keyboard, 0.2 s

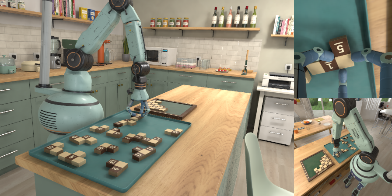R -24 379 1140, 1 100 -1, 96 -1 26, 36, tips 0 -27 133, 22 13 133, -22 12 133. Base. Camera 1245, 1 24 97, 100 -5 0

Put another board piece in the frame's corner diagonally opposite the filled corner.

> r9 x15
